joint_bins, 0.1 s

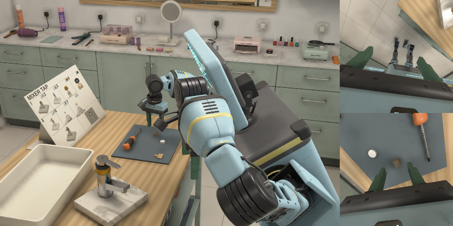R joints 131 103 -96 108 89 -97 -48, 332 -587 927, 0 0 -100, 80 -61 0, 52. L joints 162 41 -81 112 -44 109 -98, 324 168 1212, 0 0 -100, 0 -100 0, 110. Torso joints 381. Base. Camera 516 1082 1825, -13 -89 -45, -99 16 -1

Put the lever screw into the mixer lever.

127 128 127 128 128 129 128 54 127 130 128 130 127 128 128 255 128 128 128 128
